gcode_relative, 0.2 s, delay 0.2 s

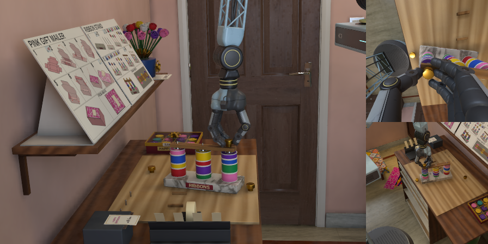R 586 65 190, 0 0 -100, 93 -36 0, 24, tips 0 -21 176, 30 17 176, 0 26 178, -30 16 176. Camera 799 1702 680, -3 -97 -25, -100 5 -4

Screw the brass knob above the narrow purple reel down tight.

G91 G1 X0.8 Y-0.7 Z0.0 A0.0 B0.0 C-23.6 S9.3
M100 (thumb) 0.0 -2.0 0.1
M100 (index) 0.0 1.2 0.0
M100 (ring) 0.0 1.2 0.0
